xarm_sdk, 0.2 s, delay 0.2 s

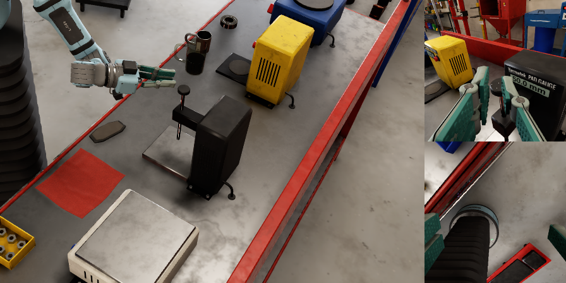R 552 -211 226, 0 0 -100, 0 -100 0, 120. L 319 533 314, -1 98 -20, 99 -1 -10, 15. Camera 1367 250 1259, -63 27 -73, 26 96 13
right.set_servo_cartesian([552.1, -210.8, 226.4, 179.9, 0.1, 0.0])
right.set_gripper_position(850)
left.set_servo_cartesian([319.4, 532.8, 313.8, -153.3, -76.9, 63.4])
left.set_gripper_position(110)

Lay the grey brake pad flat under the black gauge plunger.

right.set_servo_cartesian([551.8, -211.7, 226.6, 180.0, 0.0, 0.0])
left.set_servo_cartesian([285.9, 465.6, 266.2, -143.4, -66.3, 54.5])
left.set_gripper_position(567)
